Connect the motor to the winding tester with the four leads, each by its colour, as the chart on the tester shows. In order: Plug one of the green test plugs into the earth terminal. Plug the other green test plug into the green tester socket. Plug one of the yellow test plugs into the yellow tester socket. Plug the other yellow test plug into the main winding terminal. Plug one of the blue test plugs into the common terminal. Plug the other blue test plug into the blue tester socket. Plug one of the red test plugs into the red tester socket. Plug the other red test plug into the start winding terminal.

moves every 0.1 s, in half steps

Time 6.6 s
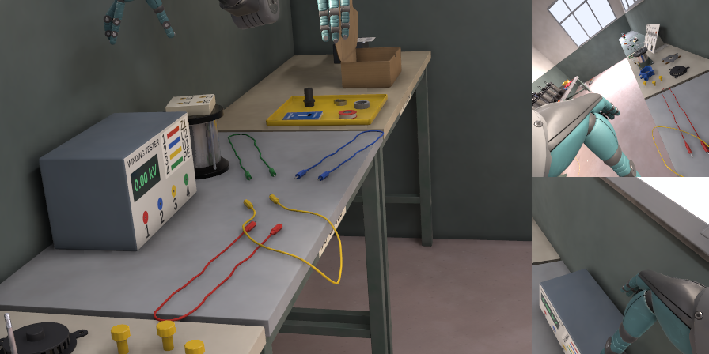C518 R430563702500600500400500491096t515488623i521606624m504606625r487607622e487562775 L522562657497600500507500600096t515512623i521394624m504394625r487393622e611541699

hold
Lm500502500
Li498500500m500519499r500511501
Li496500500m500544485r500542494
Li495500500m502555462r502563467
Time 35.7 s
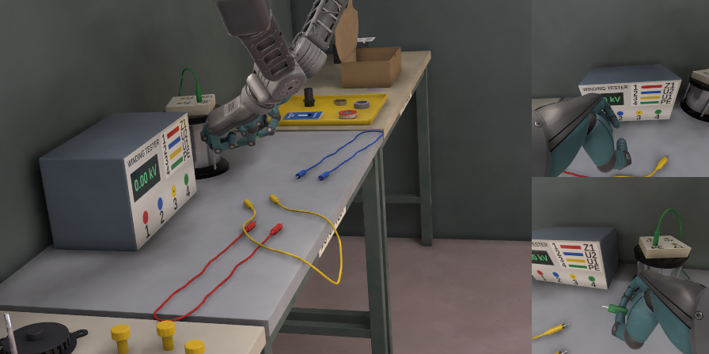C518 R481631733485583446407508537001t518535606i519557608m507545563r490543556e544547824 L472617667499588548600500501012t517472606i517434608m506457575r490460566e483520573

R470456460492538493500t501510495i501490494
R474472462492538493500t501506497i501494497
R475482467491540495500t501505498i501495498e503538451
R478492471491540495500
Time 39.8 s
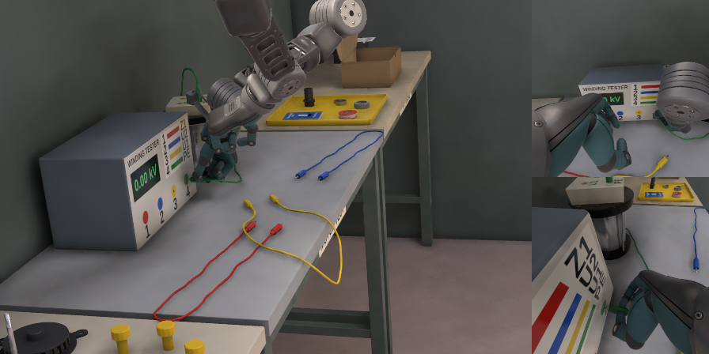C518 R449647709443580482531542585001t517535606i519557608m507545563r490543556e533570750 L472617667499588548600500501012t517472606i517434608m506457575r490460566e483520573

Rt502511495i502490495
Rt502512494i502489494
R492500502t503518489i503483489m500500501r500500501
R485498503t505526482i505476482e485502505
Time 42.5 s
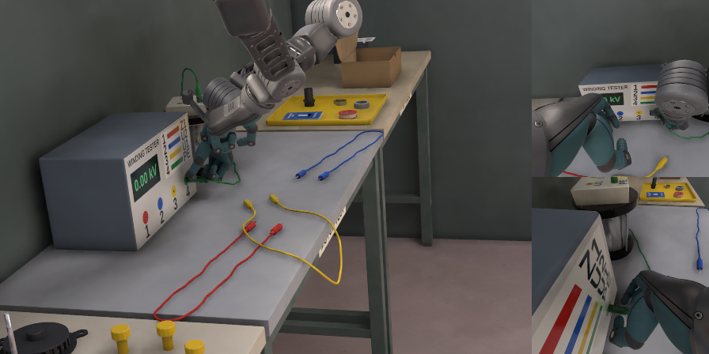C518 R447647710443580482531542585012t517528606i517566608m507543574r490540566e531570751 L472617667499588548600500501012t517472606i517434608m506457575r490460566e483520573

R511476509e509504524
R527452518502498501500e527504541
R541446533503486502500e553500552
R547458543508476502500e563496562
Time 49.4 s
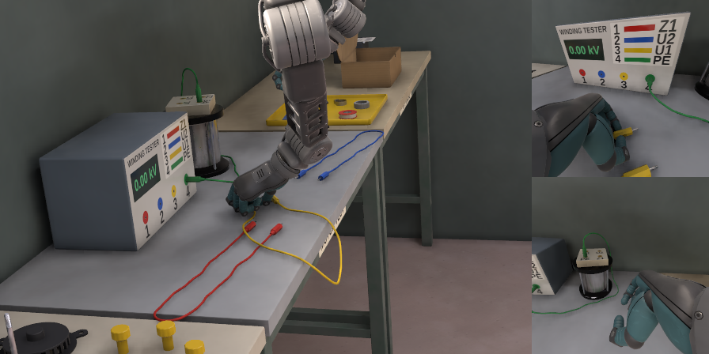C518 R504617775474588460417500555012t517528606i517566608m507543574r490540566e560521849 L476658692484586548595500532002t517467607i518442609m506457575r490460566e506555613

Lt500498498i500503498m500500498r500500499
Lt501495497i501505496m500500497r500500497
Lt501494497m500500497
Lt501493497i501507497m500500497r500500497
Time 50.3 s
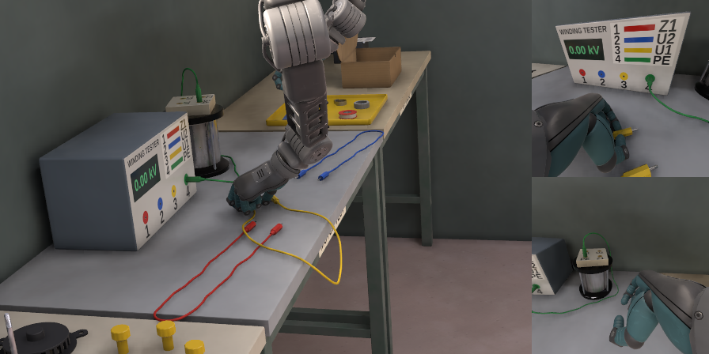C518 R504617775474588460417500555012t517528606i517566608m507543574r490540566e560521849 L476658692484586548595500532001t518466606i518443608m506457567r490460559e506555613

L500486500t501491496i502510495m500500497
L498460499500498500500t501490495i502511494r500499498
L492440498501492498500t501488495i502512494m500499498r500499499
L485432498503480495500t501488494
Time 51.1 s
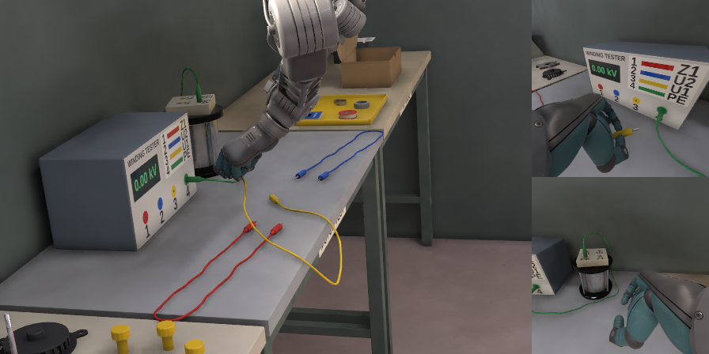C518 R504617775474588460417500555012t517528606i517566608m507543574r490540566e560521849 L470639691476586545583494555001t517466606i519444608m506455563r490457556e509550607

L468464495504460493500t502490495
L470478496505460491500
L469492498505460491500
L470506496504460493500
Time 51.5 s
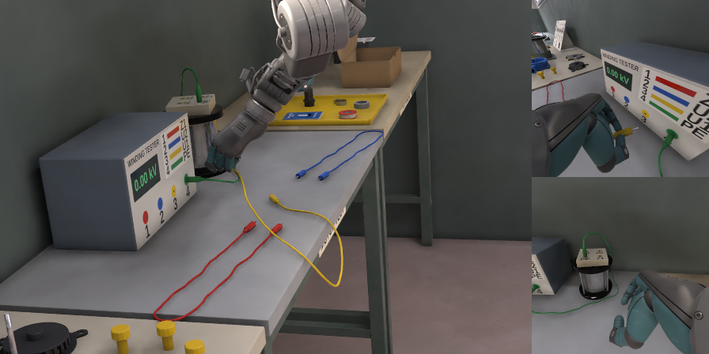C518 R504617775474588460417500555012t517528606i517566608m507543574r490540566e560521849 L463634690469586540562487578001t517466606i518444608m506455563r490457555e513552610

L468520495504458493500e511528541
L470532496504458493500
L467538497504460493500
L464542498504462493500
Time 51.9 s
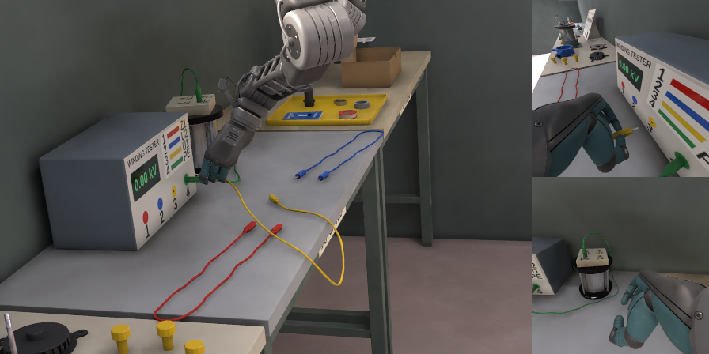C518 R504617775474588460417500555012t517528606i517566608m507543574r490540566e560521849 L457641689463587532537482591001t517466606i518444608m506455563r490457555e515558620

L460540502504470493500e513528561
L452536511503480495500e505528559
L462526513t502489495i502511494e496520542
L477512508t502489494i503511493
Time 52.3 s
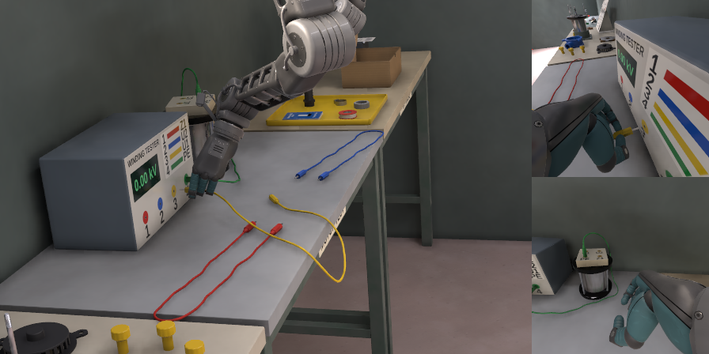C518 R504617775474588460417500555012t517528606i517566608m507543574r490540566e560521849 L448647691462588529525479595001t518466606i518444608m506455563r490457555e516563630

hold
hold
hold
hold
L497502498497502494500
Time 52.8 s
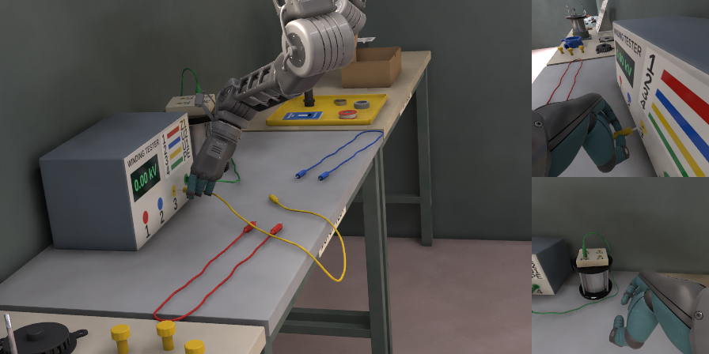C518 R504617775474588460417500555012t517528606i517566608m507543574r490540566e560521849 L448647691462588529525479595001t518466606i519444608m506455563r490457555e515563631

L491502499495504488500
L487502502499504490500
L489500503500502496500
L493500500
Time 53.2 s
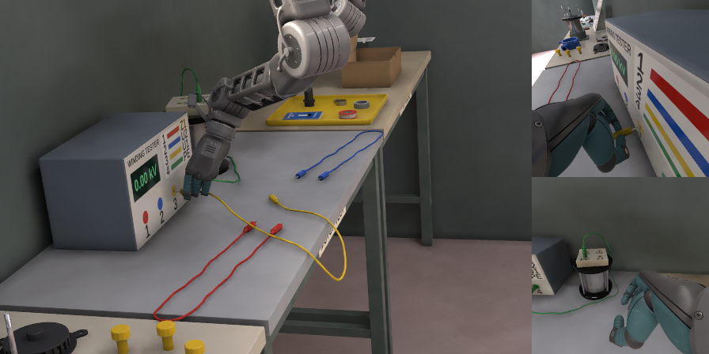C518 R504617775474588460417500555012t517528606i517566608m507543574r490540566e560521849 L447648691467590529526479594001t518466606i519444608m506455563r490457555e514564631

L493500500
L492500502
L492500502
hold
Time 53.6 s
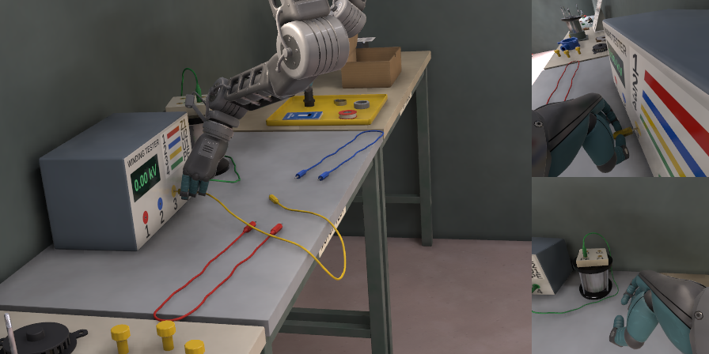C518 R504617775474588460417500555012t517528606i517566608m507543574r490540566e560521849 L445648691468590529526479594001t518466606i519444608m506455563r490457555e513564632

hold
L496498500
hold
hold
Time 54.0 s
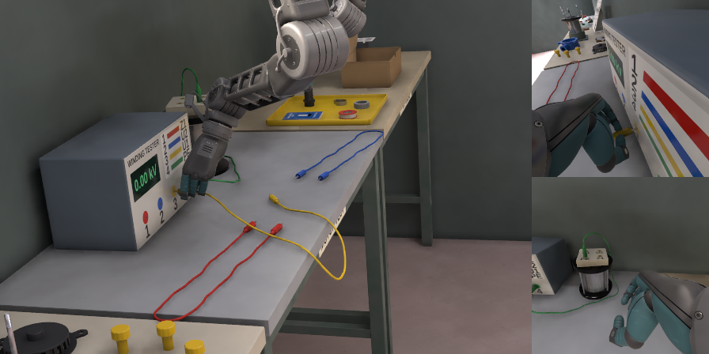C518 R504617775474588460417500555012t517528606i517566608m507543574r490540566e560521849 L445648691468590529526479594001t517466606i519444608m506455563r490457555e513565632

hold
L487498502t503481490i504518488m500500501r500500501
L478496506t504474483i506524480
L470494508t504474482
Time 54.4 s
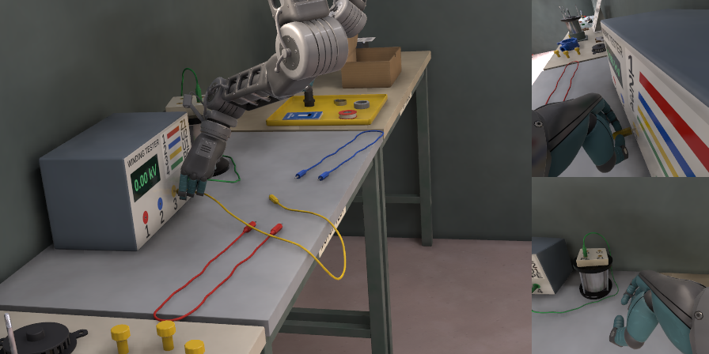C518 R505617775474588460417500555012t517528606i517566608m507543574r490540566e560521849 L444647692468590529526479594001t517465606i518444608m506455563r490457556e512565633

L465494508t505473482i506525479
L465492508m500500499
L463492508r500500499
L464490509
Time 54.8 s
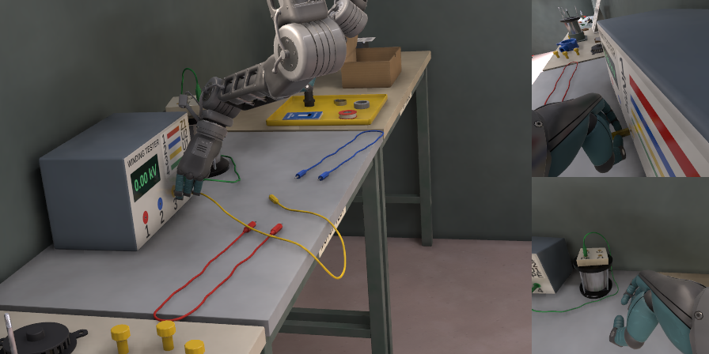C518 R505617775474588460417501555012t517528606i517566608m507543574r490540566e560521849 L442648692469591528525479594000t513464606i518444608m506455563r490457556e511566634

hold
L468492507
hold
hold
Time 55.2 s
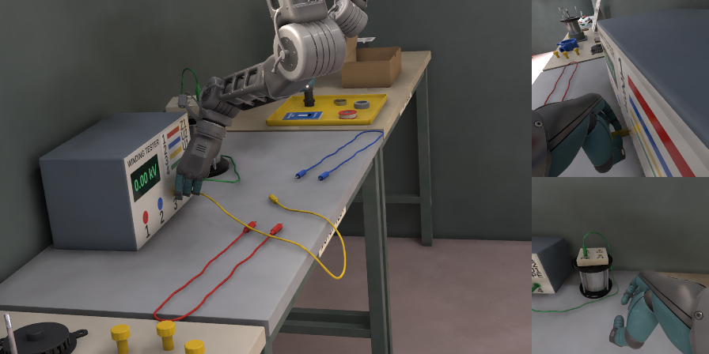C518 R505617775474588460417501555012t517528606i517566608m507543574r490540566e560521849 L442648692469591528525479595000t513464605i518443608m506455563r490457555e511566634

L467492509
hold
L468492511
L469494514
L469492514
L469490514
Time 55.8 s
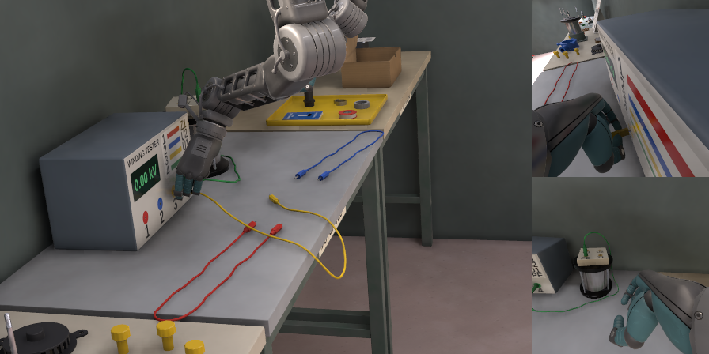C518 R505617775474588460417501555012t517528606i517566608m507543574r490540566e560521849 L442648692469591528525480595000t513464605i518443608m506455563r490457555e511566635

L469488514
L468488511e484504500
hold
L468492511
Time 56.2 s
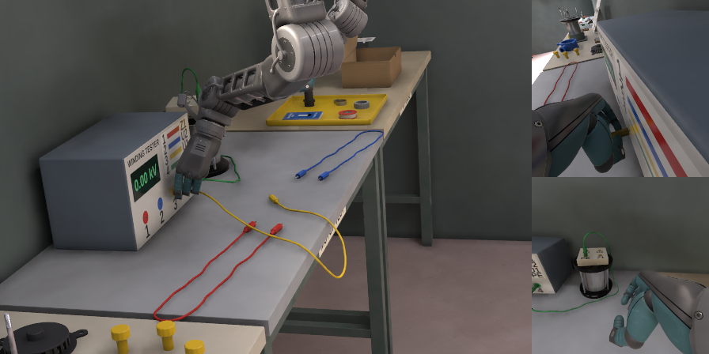C518 R505617775474588460417501555012t517528606i517566608m507543574r490540566e560521849 L442647693469591528525479595000t513463606i518443609m506455563r490457555e510566634

hold
hold
hold
L491496504
L504500500
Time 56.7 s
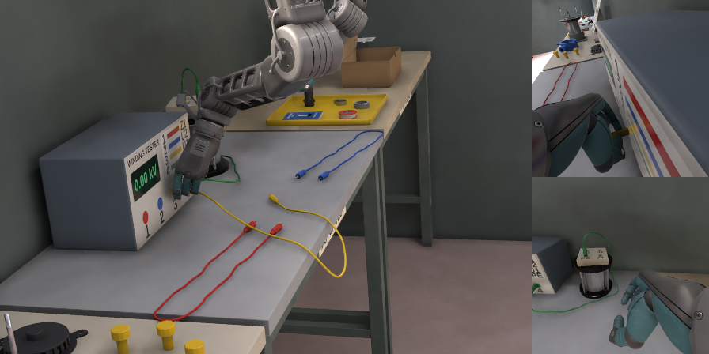C518 R505617775474588460417500555012t517528606i517566608m507543574r490540566e560521849 L442647693468590528525479595000t513464606i518443609m506455563r490457555e510566634

L507500500
Lt506480487i505521485
Lt500492496i501508496
Lt498501500i500499500
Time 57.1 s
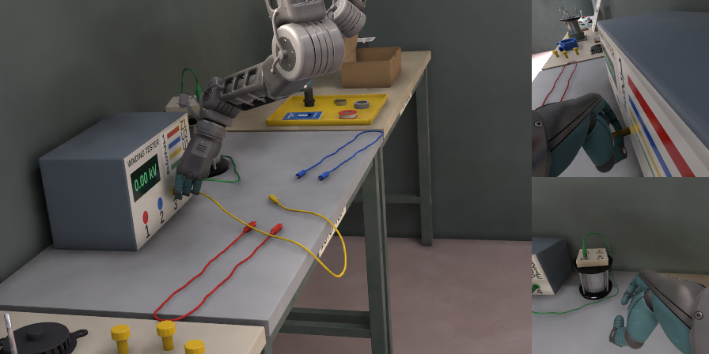C518 R504617775474588460417500555012t517528606i517566608m507543574r490540566e560521849 L442647693467590529526479594000t515464606i518443609m506455563r490457555e511566634

L503500499t499503500i500497500
Lt499505500i500495499
Lt501510501i499490498m500501505r500502504
Lt502508501i499492499m500501506r500501505
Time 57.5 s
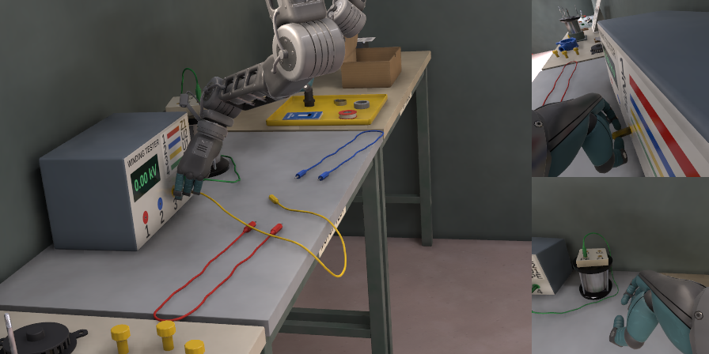C518 R504617775474588460417500555012t517528606i517566608m507543574r490540566e560521849 L443647693468590529526479594009t514470606i518437608m506455564r490457556e511565634

Lt503503500i499496499m500500506r500500506
Lt502499499i500501500m500500506r500501506
Lm500500505
Lt501499500m500501504r500502504
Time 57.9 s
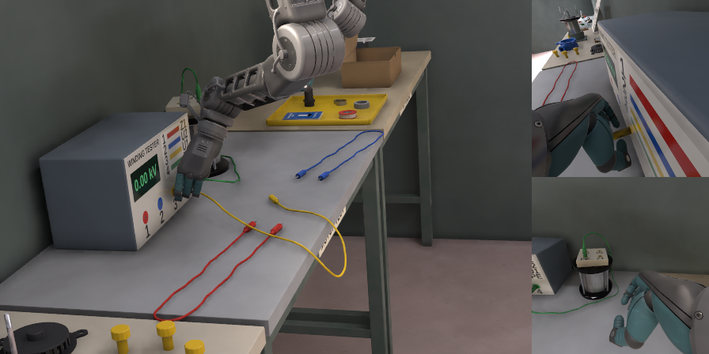C518 R504617775474588460417500555012t517528606i517566608m507543574r490540566e560521849 L442647693468590529526479594013t517473606i517434608m506456572r490459564e511565633

hold
Lr500500501
Lm500500501
L505486496
L510464490
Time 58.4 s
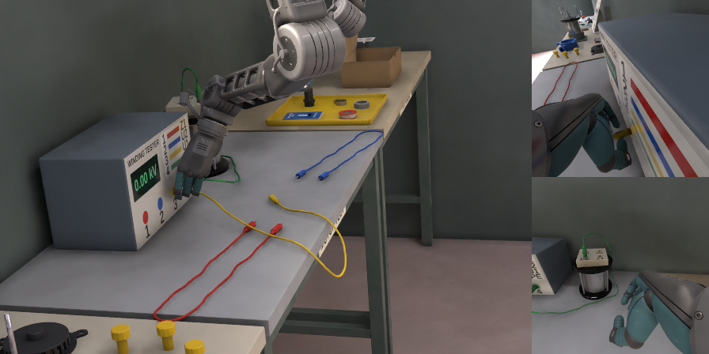C518 R504617775474588460417500555012t517528606i517566608m507543574r490540566e560521849 L443647692467590529526479594012t517472607i517434608m506457574r490460566e512565633

L524450486499506502500
L542452487498516503500e519472451
L557462494498526508500e518466441
L567472497497532510500e515464442
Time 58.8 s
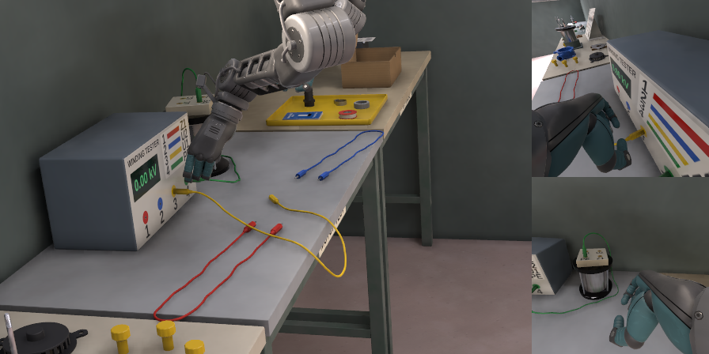C518 R504617775474588460417500555012t517528606i517566608m507543574r490540566e560521849 L452637690468589532538482591012t517472606i517434608m506457574r490460566e516560624

L569480501497536510500
L569484501497538510500
L568490502497538510500
L568494502497538510500
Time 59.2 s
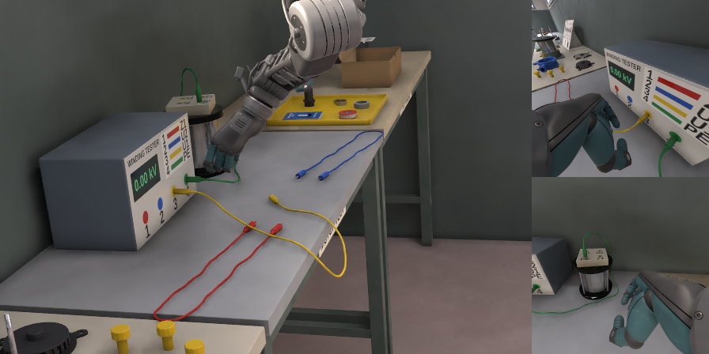C518 R504617775474588460417500555012t517528606i517566608m507543574r490540566e560521849 L466634690471588537561487578012t517472606i517434608m506457574r490460566e518553614

L568502502497536510500
L569506501497536510500
L569512501497536510500e492480474
L569518501497538510500
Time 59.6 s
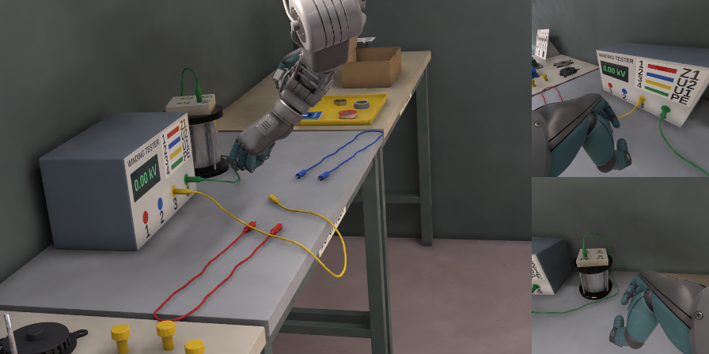C518 R504617775474588460417500555012t517528606i517566608m507543574r490540566e560521849 L480635691475587542580494560012t517472606i517434608m506457574r490460566e518548608

L567524500497538510500
L567526500498538508500
L557534501499530506500
L537548501500520504500
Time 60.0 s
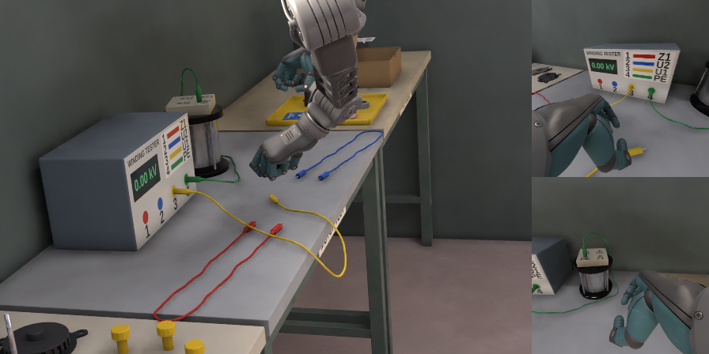C518 R504617775474588460417500555012t517528606i517566608m507543574r490540566e560521849 L492641691480587546592499540012t517472606i517434608m506457574r490460566e517546606

L518546501499510502500
L504526500
L500508500500500500500
hold
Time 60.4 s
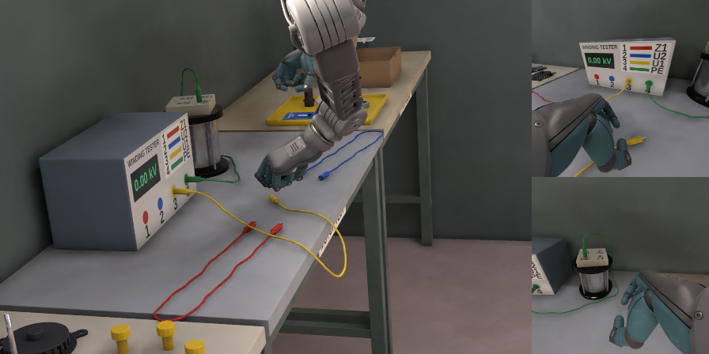C518 R504617775474588460417500555012t517528606i517566608m507543574r490540566e560521849 L493646691481587546593500538012t517472606i517434608m506457574r490460566e517549609

L500500500
hold
hold
L489520515500504500500
L478540529500508500500
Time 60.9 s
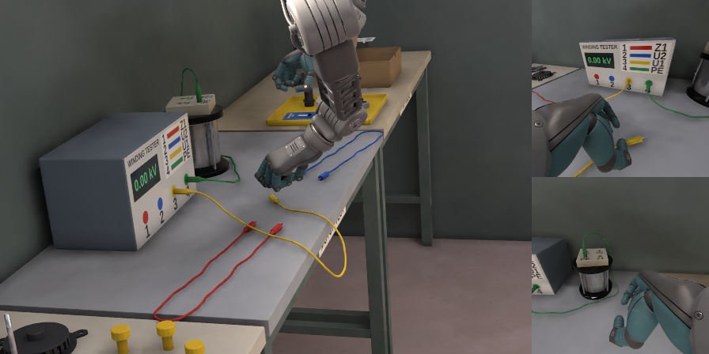C518 R504617775474588460417500555012t517528606i517566608m507543574r490540566e560521849 L493647691482587546593500537012t517472606i517434608m506457574r490460566e517549609

L475548534500508500500
L483542525500506500500
L494538510
L498534503
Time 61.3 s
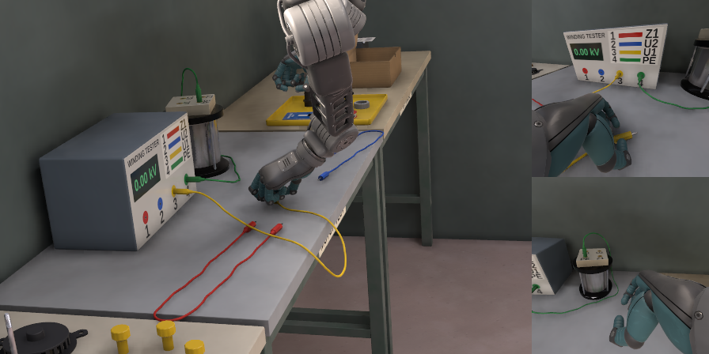C518 R504617775474588460417500555012t517528606i517566608m507543574r490540566e560521849 L489656697483587547594500533012t517472606i517434608m506457574r490460566e516555616

L500522500
hold
hold
Lt499495500i500505500
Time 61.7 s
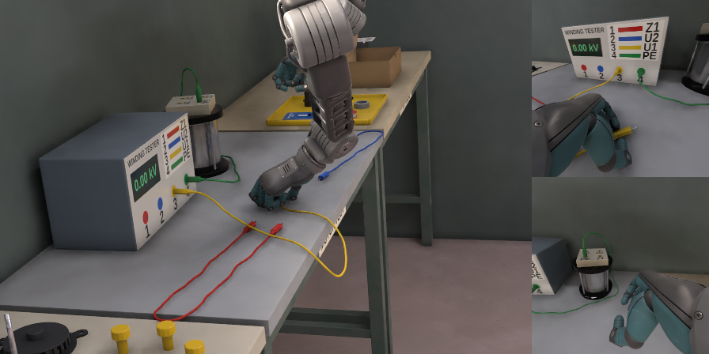C518 R504617775474588460417500555012t517528606i517566608m507543574r490540566e560521849 L489659697483587547594500533012t518472606i518434608m506457574r490460566e516556617

hold
Lt500496500
Lt500498500i501505500
Li501505500
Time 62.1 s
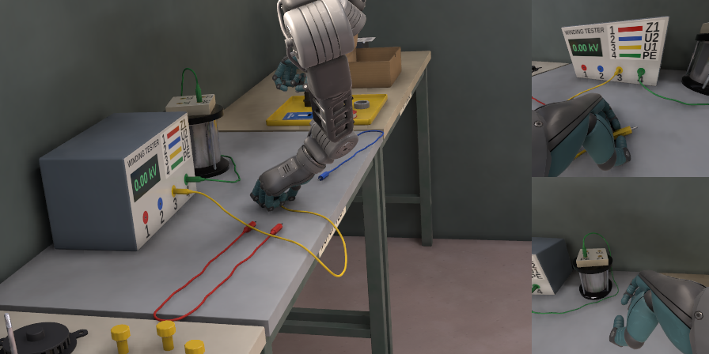C518 R504617775474588460417500555012t517528606i517566608m507543574r490540566e560521849 L489659697483587547594500533005t518468606i518439608m506457574r490460566e516556617

Lt499498500
Lt499501500
Lt500499499i500502499m500500499
Lt500496498i500504497m500500497r500500497
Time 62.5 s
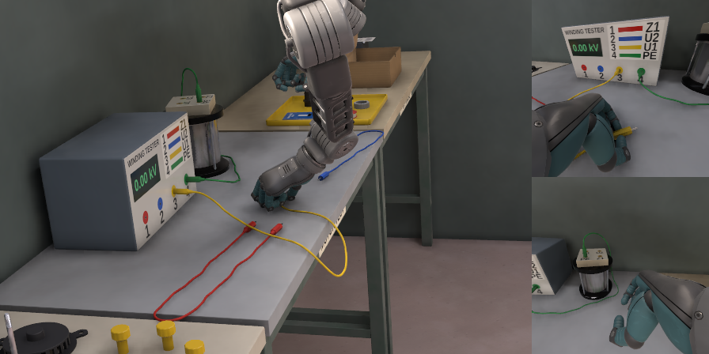C518 R504617775474588460417500555012t517528606i517566608m507543574r490540566e560521849 L489659697483587547594500533004t518468606i519442608m506457574r490460566e516556617

Lt500494498i501506497
Lm500500497r500500497
Lt500496499i501504499m500500497r500500497
Li501505498m500500497
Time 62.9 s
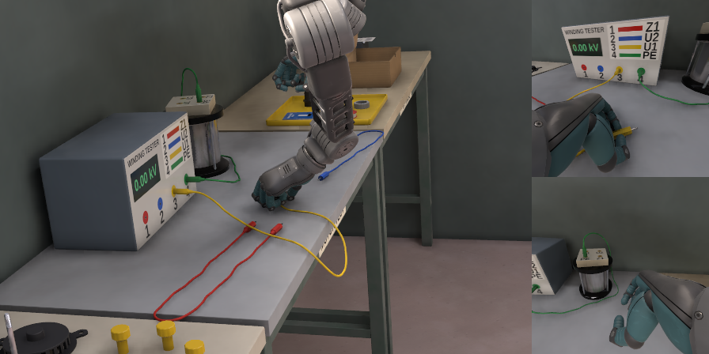C518 R504617775474588460417500555012t517528606i517566608m507543574r490540566e560521849 L490659697484587547594500533001t518466606i519443607m506457570r490460562e516556617

Lt500495498m500500497r500500497
Lt500494497i501506497m500500497r500500497
Lm500500497
L499486502t500493497i501508496m500500497r500499498
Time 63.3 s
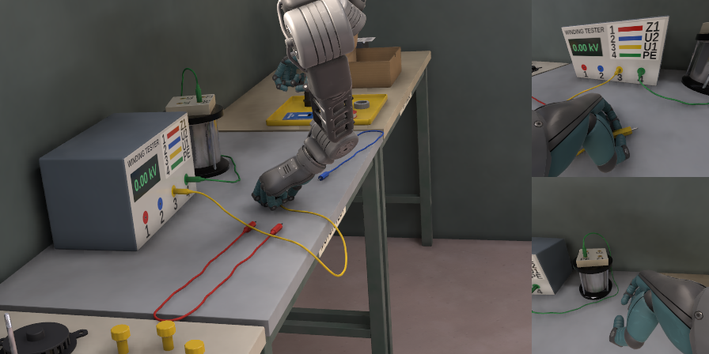C518 R504617775474588460417500555012t517528606i517566608m507543574r490540566e560521849 L490659697484587547594500533001t518466606i519443607m506457566r490460558e516556617

L499460502t500496498i500506497m500500497r500499498
L493434508495504504500t500497499i500504498m500499498e496480470
L485420517488512509500r500499499
L475414532480518514500m500499499
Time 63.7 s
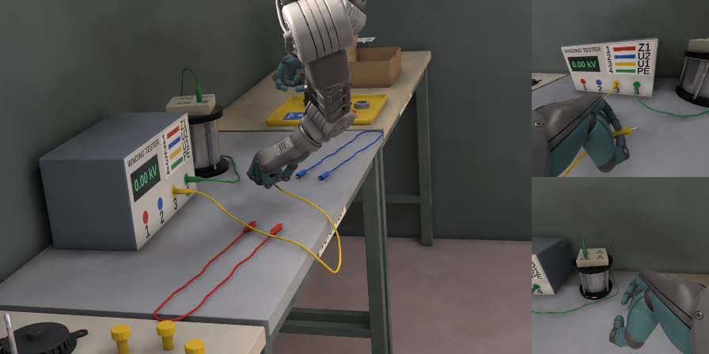C518 R504617775474588460417500555012t517528606i517566608m507543574r490540566e560521849 L487645699482588543596505528002t518466606i518443608m506456563r490458556e515553612

L471412541476522518500m500499499r499499499
L470412543475524520500
L468412544474526522500t501495497i501506497
L468414544472526521500t501494497i501507497r500499500
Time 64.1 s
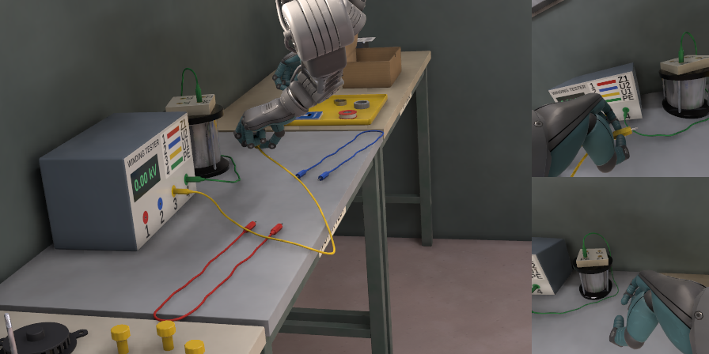C518 R504617775474588460417500555012t517528606i517566608m507543574r490540566e560521849 L481628707476592530597522509002t518466606i519443607m506455563r489457556e515552611

L468414544472526521500t501496498i501504498e489510507
L468414544473526519500t500496498
L467416541473526519500i501504498
L469422542473526519500
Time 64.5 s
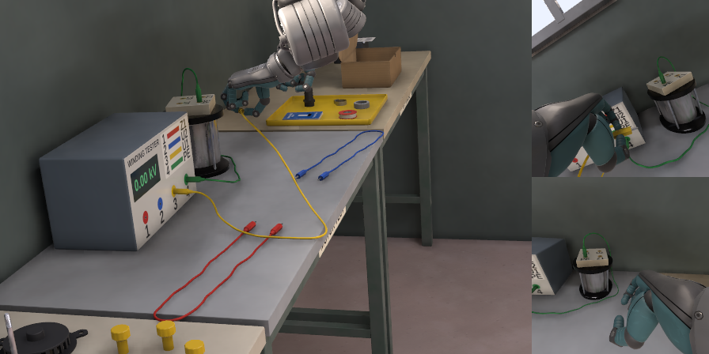C518 R504617775474588460417500555012t517528606i517566608m507543574r490540566e560521849 L474611715469593517593534486002t518466606i519443608m506455563r489457556e513554613

L470428543474526522500
L470434543474526522500
L470440543473526519500
L469446542473526519500
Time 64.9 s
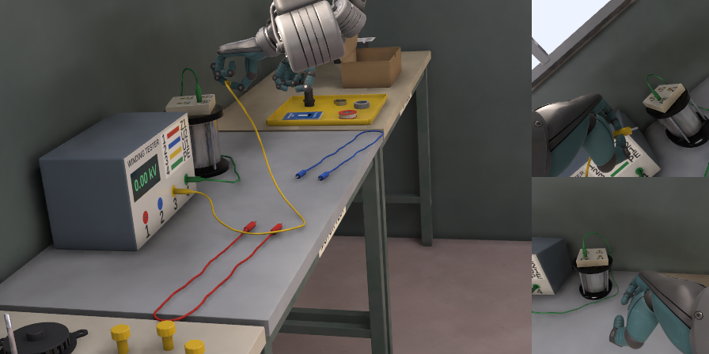C518 R504617775474588460417500555012t517528606i517566608m507543574r490540566e560521849 L468598723458591507583541463002t518466606i519443608m506455563r489457556e512558618

L469454542473526519500e473524531
L469460542474526522500
L469468542474526522500
L470474540473526519500
